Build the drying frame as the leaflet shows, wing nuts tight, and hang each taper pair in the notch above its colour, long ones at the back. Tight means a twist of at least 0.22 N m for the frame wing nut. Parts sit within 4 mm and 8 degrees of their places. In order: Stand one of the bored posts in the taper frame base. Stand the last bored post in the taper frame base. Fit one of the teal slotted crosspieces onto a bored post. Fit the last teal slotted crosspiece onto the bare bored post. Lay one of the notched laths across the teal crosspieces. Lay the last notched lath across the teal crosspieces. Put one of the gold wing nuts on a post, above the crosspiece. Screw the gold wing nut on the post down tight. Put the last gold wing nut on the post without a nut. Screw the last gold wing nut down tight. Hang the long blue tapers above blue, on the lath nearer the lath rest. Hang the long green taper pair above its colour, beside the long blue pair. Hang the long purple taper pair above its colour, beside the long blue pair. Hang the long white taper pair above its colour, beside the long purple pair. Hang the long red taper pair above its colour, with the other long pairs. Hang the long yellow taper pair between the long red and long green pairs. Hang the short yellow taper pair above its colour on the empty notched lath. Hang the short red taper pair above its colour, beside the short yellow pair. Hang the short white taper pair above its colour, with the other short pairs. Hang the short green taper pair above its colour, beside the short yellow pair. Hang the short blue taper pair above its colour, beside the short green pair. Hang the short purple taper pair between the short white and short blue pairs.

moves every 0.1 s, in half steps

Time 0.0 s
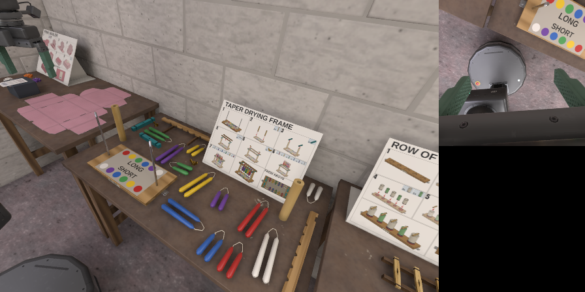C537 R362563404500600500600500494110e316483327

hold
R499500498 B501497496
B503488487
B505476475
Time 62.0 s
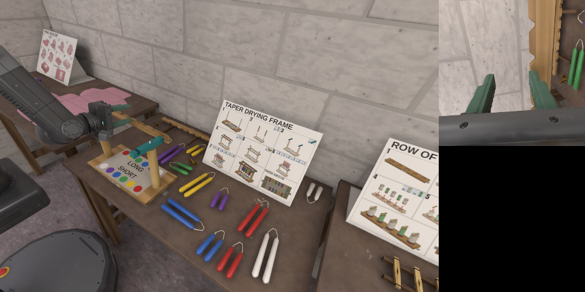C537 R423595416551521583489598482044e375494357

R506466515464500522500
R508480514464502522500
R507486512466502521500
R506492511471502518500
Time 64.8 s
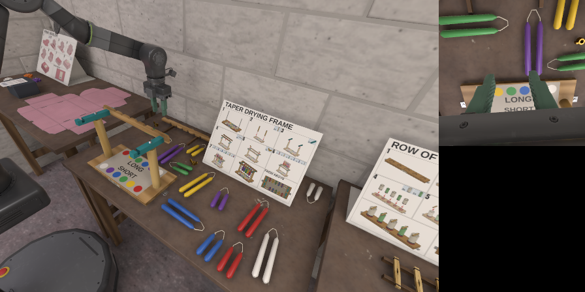C537 R442614449500600500589500454044e375509403

R515526528500436500500
R515528528500436500500
R513528529500436500500
R514526531502436499500
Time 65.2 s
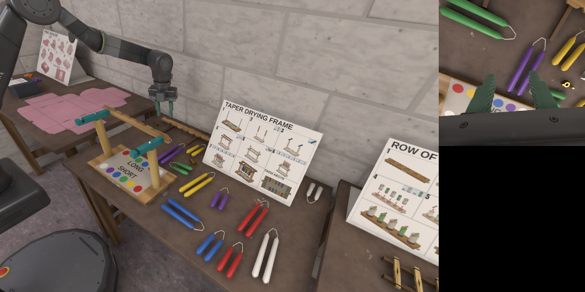C537 R445621456499600500600501502044e379516409

R516528534502434499500
R519530535499434498500
R520530537499436498500
R521530539502436499500
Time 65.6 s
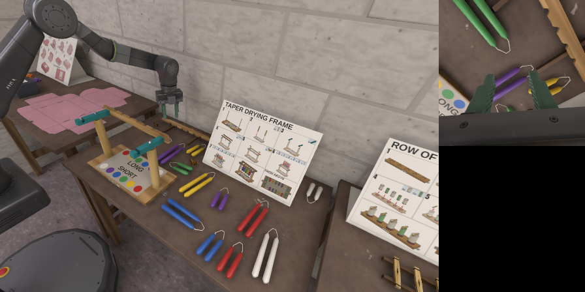C537 R450628464500600499587500550044e383524415

R522530540502436499500
R525532546500440500500
R529534555500448500500
R536538567502464499500
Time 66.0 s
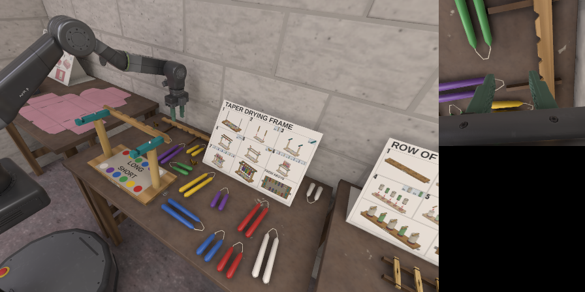C537 R457635476500600499558501581044e388538423

R543538579502482499500
R535548570
R522560545
R510556519502500499500
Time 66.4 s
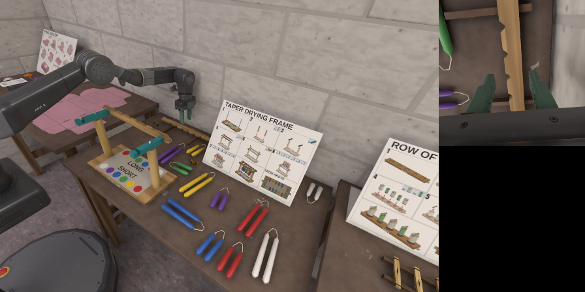C537 R463645488500600499554501584044e394563432

R503546505
R500526500
R499510498
hold
hold
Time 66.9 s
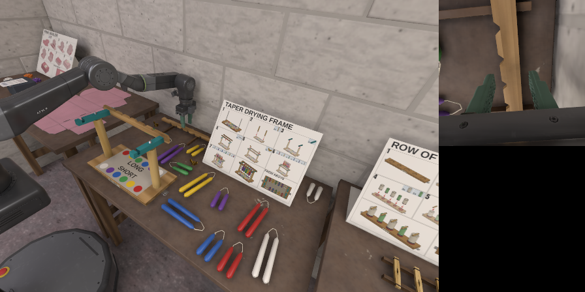C537 R464652489500600500554500584044e394568433

hold
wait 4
R498516496
R497532495
R496534497
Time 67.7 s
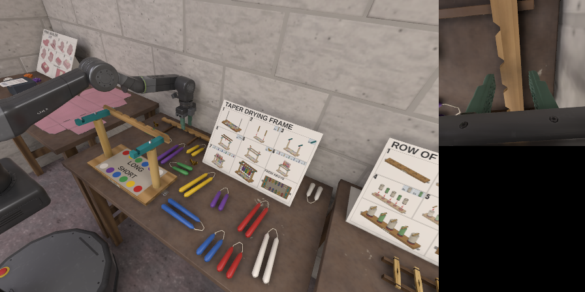C537 R464656489500600500554500584044e395570433

R497524499
R497512499
hold
hold
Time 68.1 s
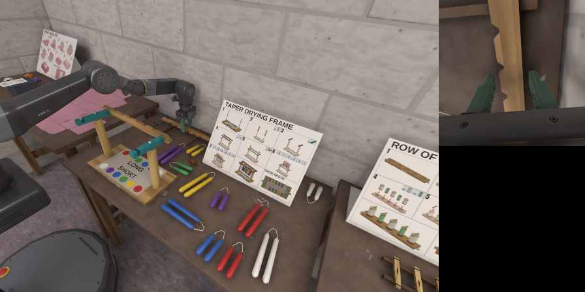C537 R464660489500600500554500584044e395572433

R499496498500500500460
R499498498500500500460
R499498498500500500460
R497498499
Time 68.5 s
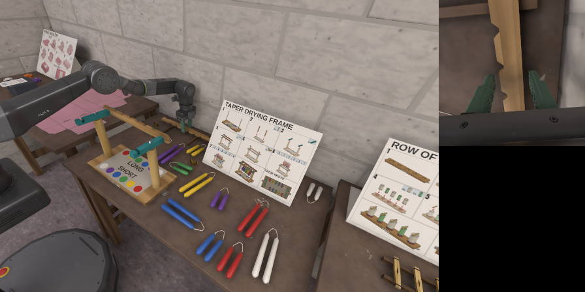C537 R464660488500600500554500584044e395572433

hold
R497498499500500500471
hold
hold
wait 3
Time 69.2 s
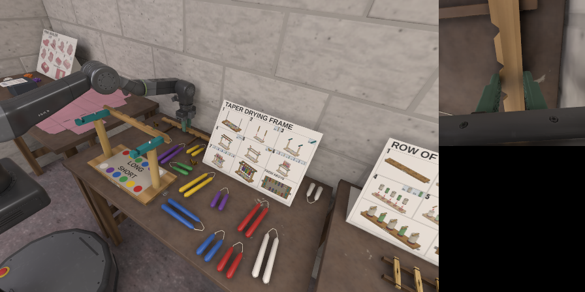C537 R464660489500600500554500584028e395572433

R498476496
R496450493500504500500
R489424476496516505500
R482412458492530511500
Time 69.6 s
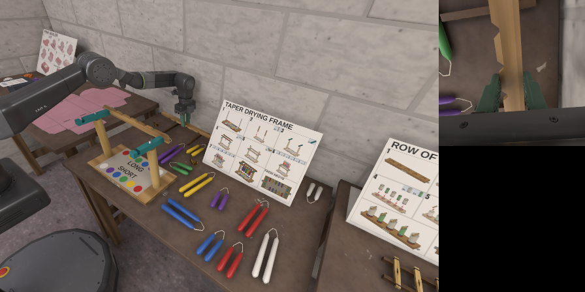C537 R462648485497600498561503579028e394564431

R477400444490540515500
R472394436487546518500
R470392432487548518500
R472392431487550518500
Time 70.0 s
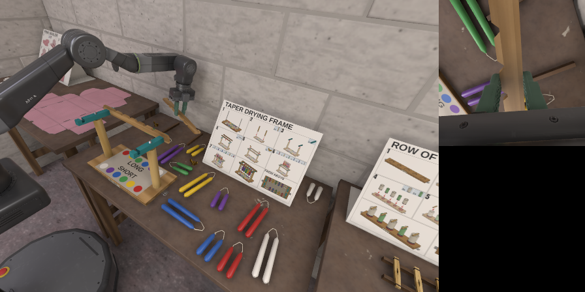C537 R457625471483598494583518553028e394546424

R471392434485550519500
R471392434485550519500
R469396435489552522500
R470402436494556523500
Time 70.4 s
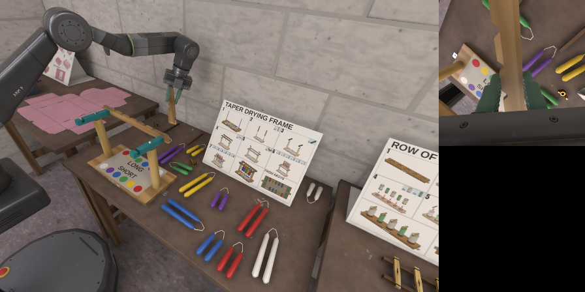C537 R451602457466594496593534515028e393532413

R469428435498558526500
R467456431503558526500
R466476425505560527500
R465484423507560526500
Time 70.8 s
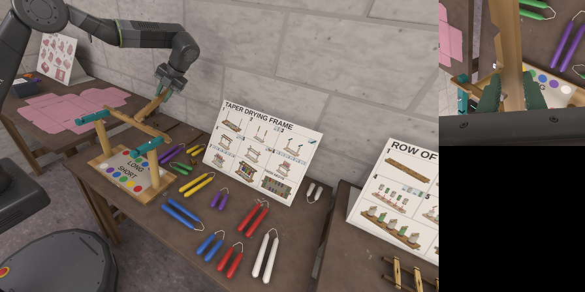C537 R444594442451586517582552476028e391518397

R468486424509560525500
R471486425512560523500
R472486427516560521500
R475484429518560517500
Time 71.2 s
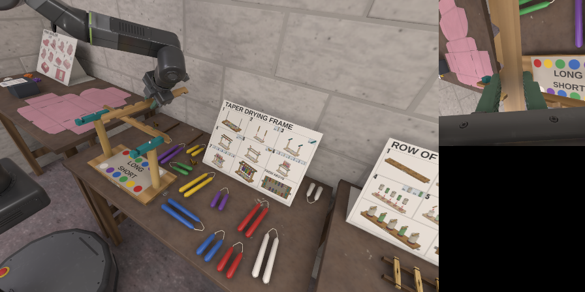C537 R439592428452575545558566452028e386505379

R478484430519560515500
R478486430521560514500
R479486427521560514500
R481484426522560511500
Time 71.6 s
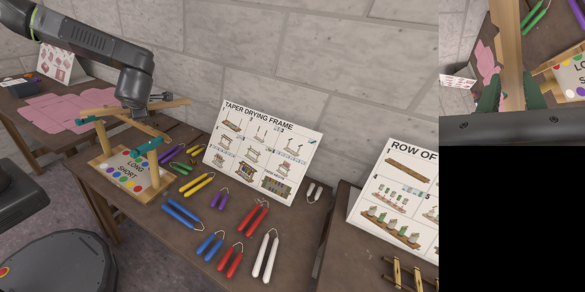C537 R434588410477559577520581445028e376495363

R483484427524560507500
R484486424526560502500
R486486423526560497500
R486484423525558496500
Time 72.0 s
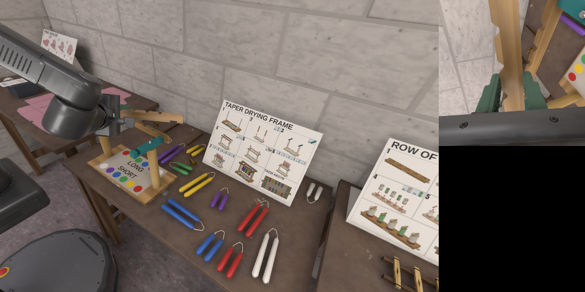C537 R431585393516541590496591459028e362489351

R486486423523556497500
R488488427523554497500
R490490444519542497500
R493492463512528498500
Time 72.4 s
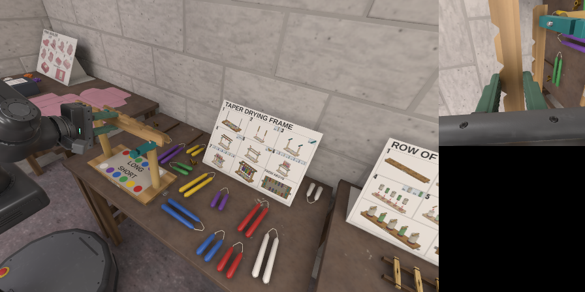C537 R429583378549527583487596477028e353486345

R496496484506514499500
R498498496
hold
hold
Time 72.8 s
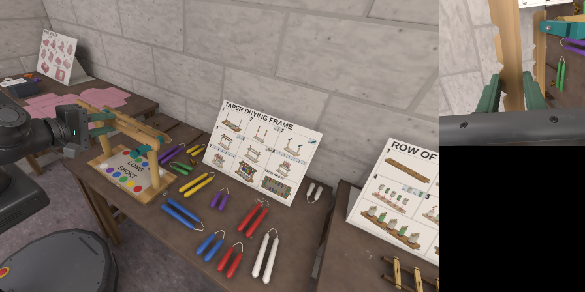C537 R429582377552525582486597479028e352486344

hold
hold
R497500504
R498502505
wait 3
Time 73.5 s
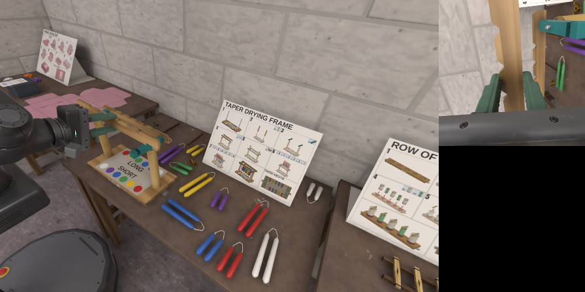C537 R429583377552525582486597479028e352486344

R484508513504500495500
R468520529510500493500
R451532544516500491500
R439542556521500489500
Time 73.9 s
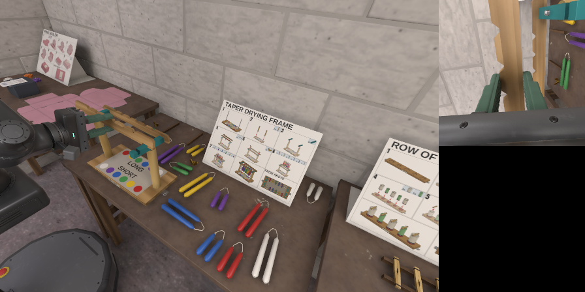C537 R422587383553517583490598485028e359488342

R438544558522500486500
R443544554520498487500
R458548536513498491500
R475550518507500496500
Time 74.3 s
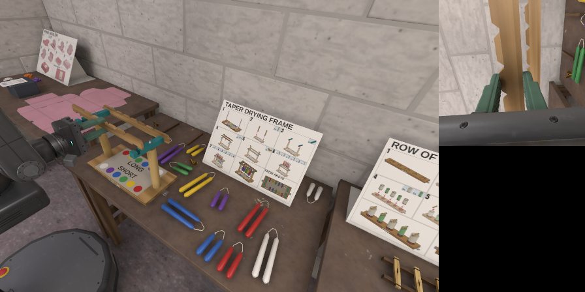C537 R411596393554502584499600498028e387503337

R488540507504500498500
R495526503
R499516503
R499508503
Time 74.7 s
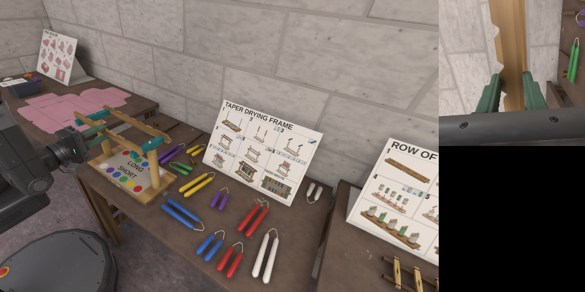C537 R410604395554499584500600501028e399513335

R501504502
R502502504
R500502504
R499504503
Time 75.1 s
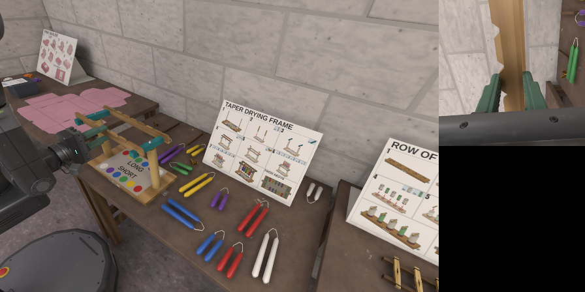C537 R410605395554499584500600501028e400514335

R498506501
R498506501
hold
hold
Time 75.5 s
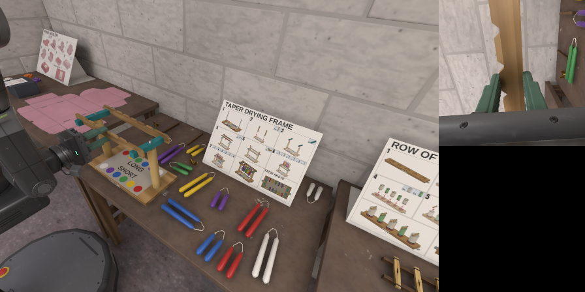C537 R410606395554499584500600501028e402516335

hold
R498504501
R498510501500500500516
hold
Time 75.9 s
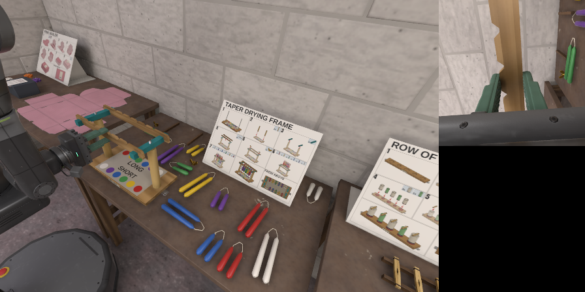C537 R410607395554499584500600501028e403517335

R498502501
hold
hold
hold
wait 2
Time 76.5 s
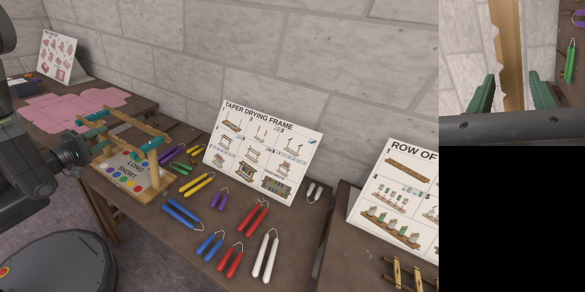C537 R410607395554499584500600501044e403518335

R488498486
R481494474498500501500
R485480481493500504500
R490462499488500507500
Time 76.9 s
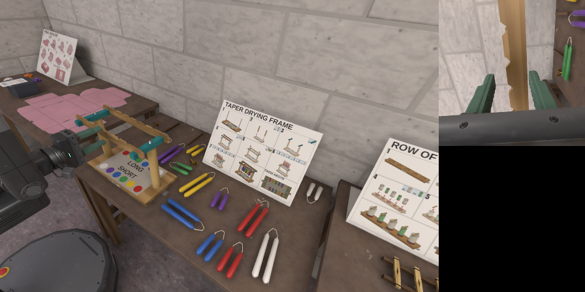C537 R408604391554503584498600497044e398513331

R495450512483500511500
R500446516480500513500
R501448518476498515500
R500458521471498518500
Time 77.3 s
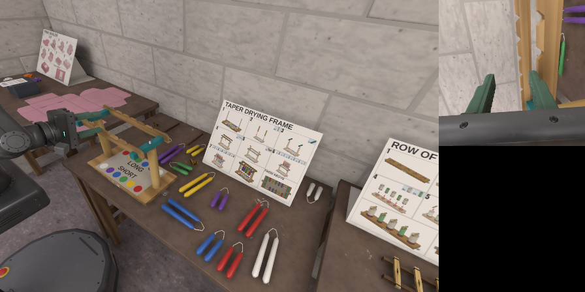C537 R407593395551523583487597481044e363489345

R499468523466500521500
R499478523464502522500
R500486521466502521500
R502496517470502521500
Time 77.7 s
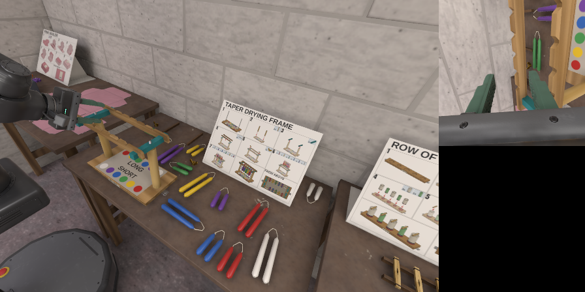C537 R407589400546551573473586457044e327483352

R501504515472502520500
R501506515473500517500
R501504515473500517500
R500506516473502517500
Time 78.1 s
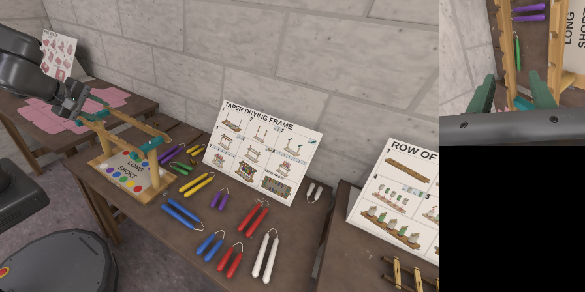C537 R408590403537571560462571440044e321483350

R500508516473502517500
R499510519469500519500
R499510523464496522500
R499510532458492523500
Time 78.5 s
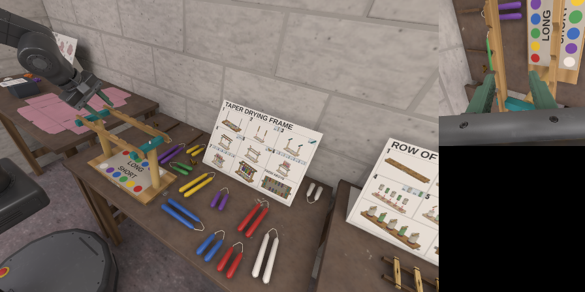C537 R407592408524588540455547424044e326483352

R501512545453486523506
R505512563453472518500
R506512579457458517509
R506512588464448513500
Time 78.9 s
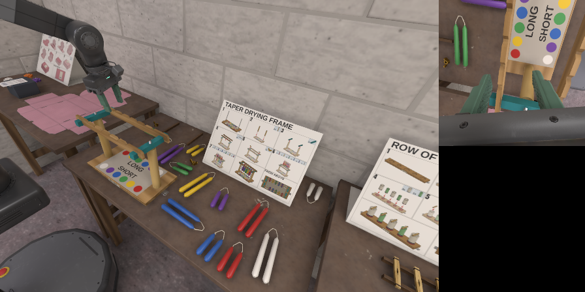C537 R409595423505599511473512405053e341485368

R509510593473442508500
R511510592484438504500
R512516589492438502500
R509532584498440501500
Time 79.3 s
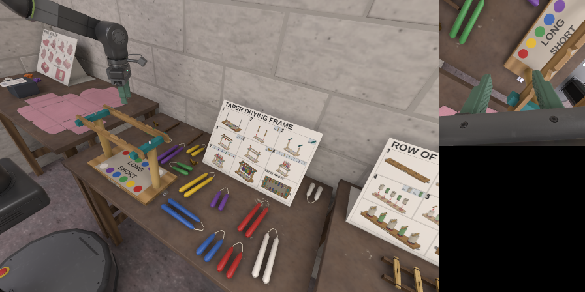C537 R411597441500600499513499401053e352492388

R508552582500442500500
R510570581502446499500
R511582583503450501500
R512586585503454501500
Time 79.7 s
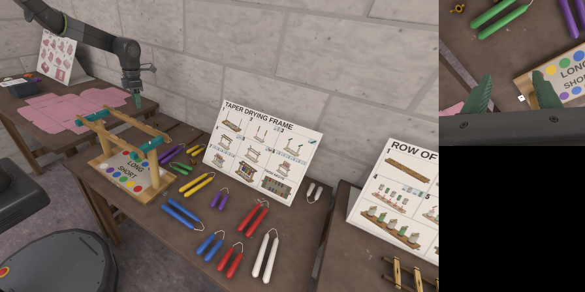C537 R414612460500600499553499415053e359503405

R512586585502458499500
R511584587502466499500
R512580589502474499500
R511578592502484499500
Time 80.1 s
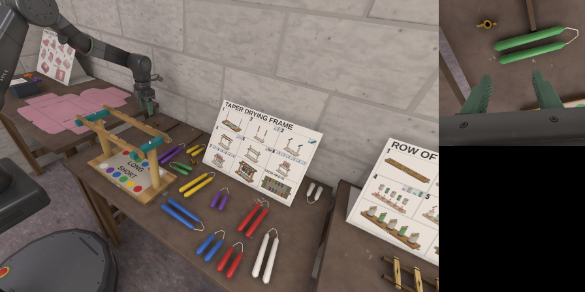C537 R417633482500600499575499434053e366520423

R513576591502494499500
R511574580
R508568561503500501500
R505556534
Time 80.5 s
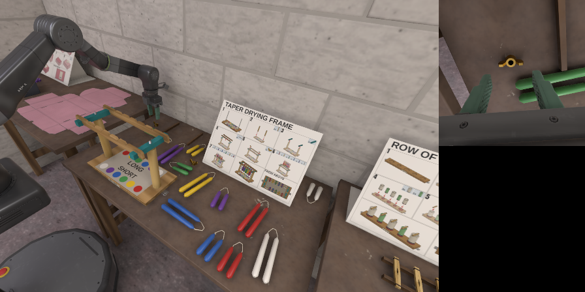C537 R419650498499600499577500436053e369540437

R503542510
R500520500
hold
R499498498
hold
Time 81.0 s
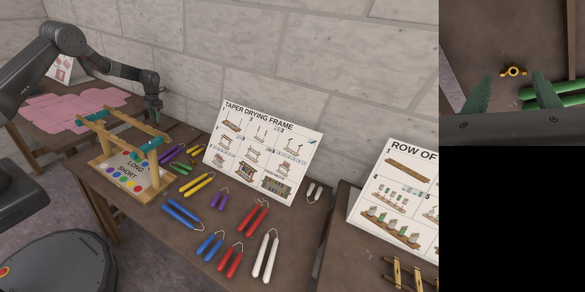C537 R419654499500600500576500435053e370544439

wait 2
R500498496
R502498495
hold
R499498498
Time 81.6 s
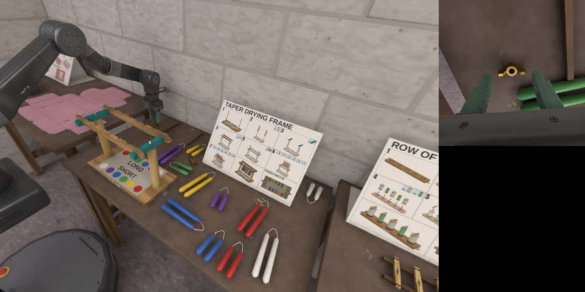C537 R419654499500600500576500435053e370544439

hold
hold
R499510498
R501528497
R501534497
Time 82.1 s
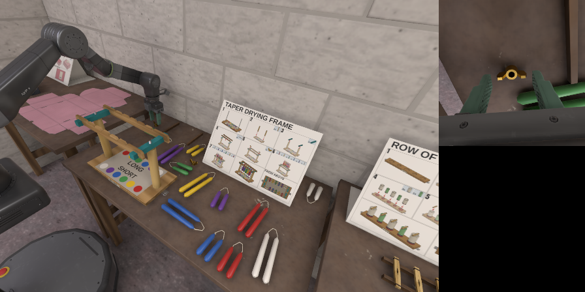C537 R419658498500600500576500435053e371546439

R500528500
R499516498
R499506498
hold
R499498498500500500460
R499498498500500500460
R499498498500500500460
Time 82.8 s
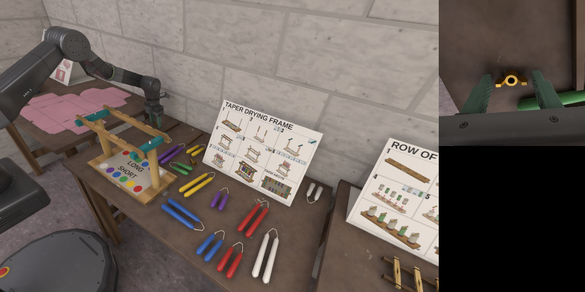C537 R419661498500600500576500435053e371548440

hold
hold
R500498500501500497490
R500498500501500497490
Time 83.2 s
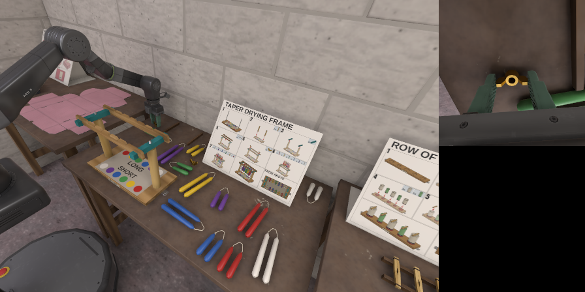C537 R419661499500600500576500435041e371548440

R499498498500500500490
hold
hold
hold
hold
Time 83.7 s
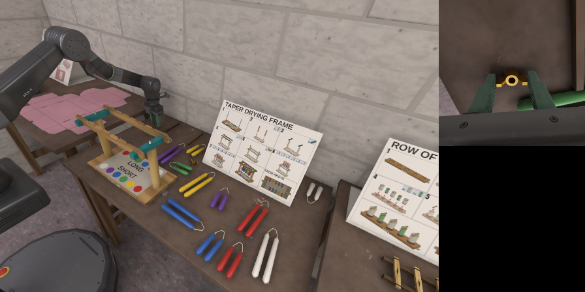C537 R419661499500600500576500435041e371548440

R498474496
R496450493500498500500
R486430474500494500500
R476420452500488500500
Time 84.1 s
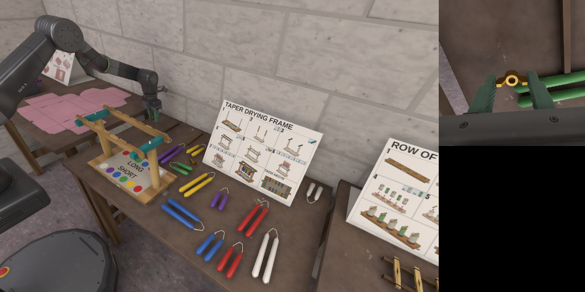C537 R418652496500600500578500437041e369540437

R469410435500482500500
R465408423498480501500
R462406421498480501500
R462406421498480501500
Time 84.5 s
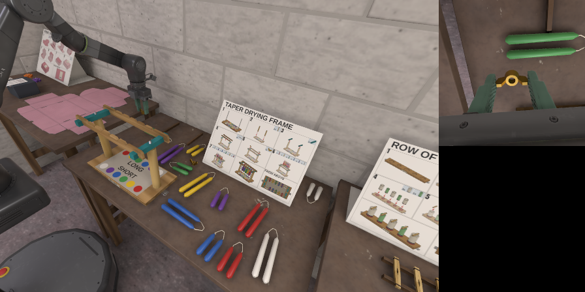C537 R411632481500600500586500449041e362518423

R463408422498480501500
R464408421498478501500
R464408420498478501500
R462408421500480500500
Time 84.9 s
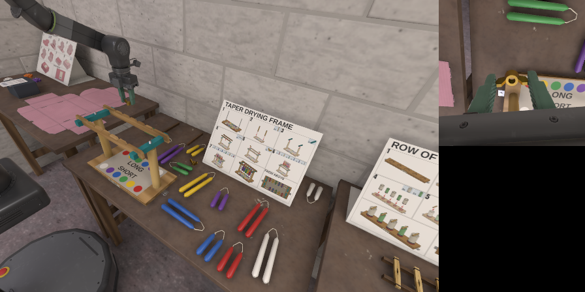C537 R403612463500600500593500464041e353500405

R465412426500482500500
R467422429498482501500
R467450429498480501500
R465476426498478501500
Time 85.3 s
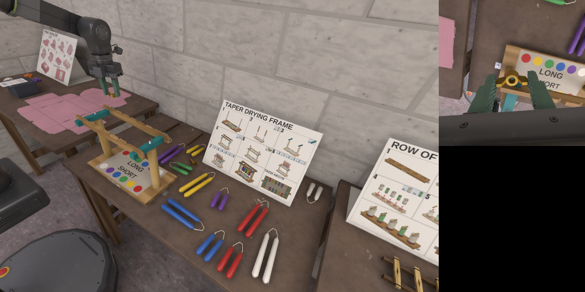C537 R394596446500600501598500480041e344490386

R463496418498476501500
R461506414500478500500
R467508429500484500500
R477504453498490501500
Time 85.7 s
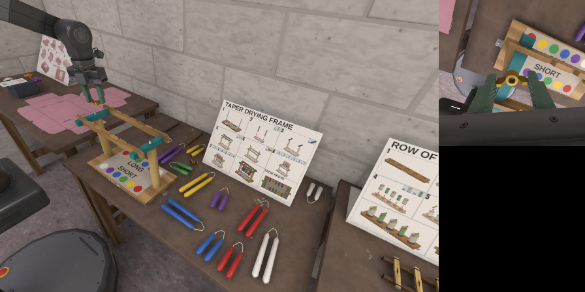C537 R386597429500600500600500494041e337485373

R489502479498494501500
R496500493
hold
hold
R499508494
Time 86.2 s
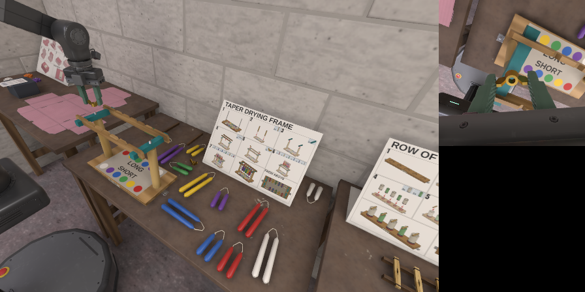C537 R385597428500600500600500496041e336485371

R500516487
R501518488
R499518494
R499516498
